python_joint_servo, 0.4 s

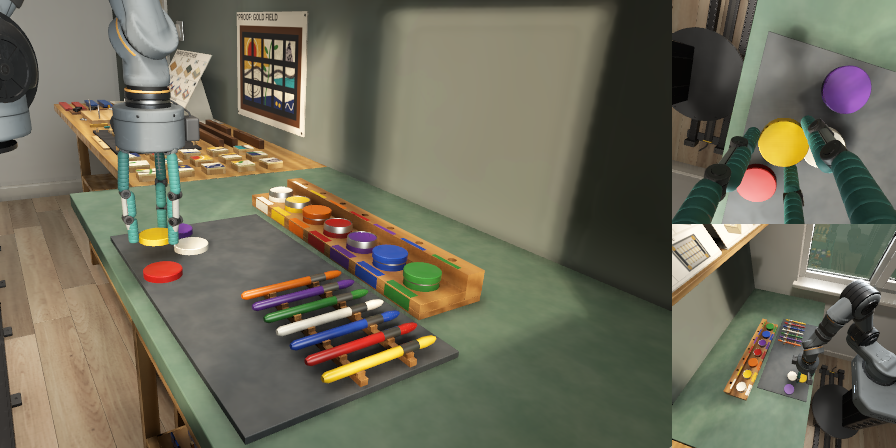R joints 43 -81 28 132 -4 23 61, 392 65 849, 0 1 -100, 52 86 1, 54. Torso joints 735. Base. Camera 183 -732 1158, 54 77 -34, 83 -56 5
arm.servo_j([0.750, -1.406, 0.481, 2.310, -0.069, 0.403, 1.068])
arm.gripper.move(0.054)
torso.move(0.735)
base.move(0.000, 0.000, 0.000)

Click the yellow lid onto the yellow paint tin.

arm.servo_j([0.615, -1.142, 0.591, 1.982, -0.153, 0.660, 0.887])
arm.gripper.move(0.045)
